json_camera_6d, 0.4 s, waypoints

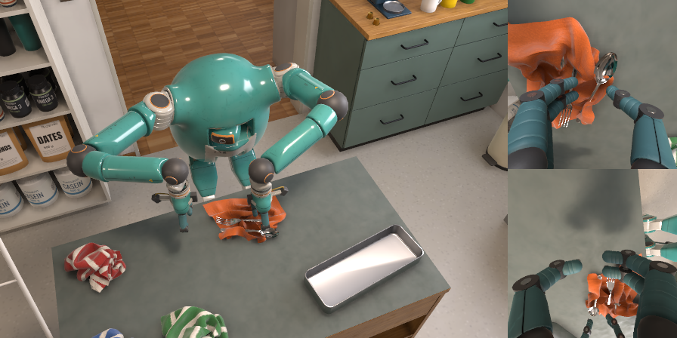R -207 158 1378, 1 65 76, -6 -76 65, 26, tips 0 -22 130, 12 21 131, -12 21 130. L 23 159 1417, 1 65 76, 26 73 -63, 41, tips 0 29 146, 12 -29 146, -12 -28 147. Base. Camera 2101, -1 -66 -76
{"right": {"position": [-0.207, 0.158, 1.378], "rotation": [-0.998, 0.056, -0.034, -0.065, -0.759, 0.647], "gripper": 0.026, "thumb": [0.000, -0.022, 0.130], "index": [0.012, 0.021, 0.131], "middle": [-0.012, 0.021, 0.130]}, "left": {"position": [0.023, 0.159, 1.417], "rotation": [0.966, -0.202, 0.163, 0.259, 0.729, -0.634], "gripper": 0.041, "thumb": [0.000, 0.029, 0.146], "index": [0.012, -0.029, 0.146], "middle": [-0.012, -0.028, 0.147]}, "base": [0.000, 0.000, 0.000]}

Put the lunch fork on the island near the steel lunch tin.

{"right": {"position": [-0.207, 0.158, 1.378], "rotation": [-0.998, 0.056, -0.035, -0.065, -0.759, 0.648], "gripper": 0.026, "thumb": [0.000, -0.022, 0.130], "index": [0.012, 0.021, 0.131], "middle": [-0.012, 0.021, 0.131]}, "left": {"position": [0.033, 0.124, 1.423], "rotation": [0.966, -0.203, 0.163, 0.260, 0.730, -0.632], "gripper": 0.041, "thumb": [0.000, 0.030, 0.145], "index": [0.012, -0.029, 0.146], "middle": [-0.012, -0.028, 0.147]}, "base": [0.000, 0.000, 0.000]}
